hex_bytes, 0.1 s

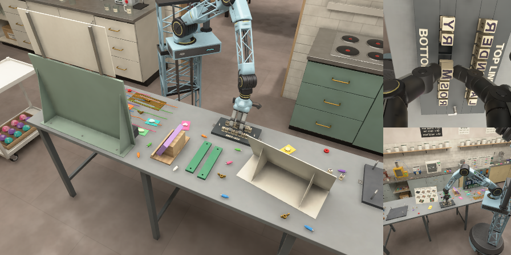R 285 1125 1311, -4 100 -7, -44 -8 -89, 12, tips 0 -19 176, 30 95 176, 0 16 177, -30 95 176. Base. Camera 1192, -1 66 75, 100 1 0

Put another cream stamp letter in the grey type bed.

8027F7829800800800FFF800800800800800800800800800800800800800800800
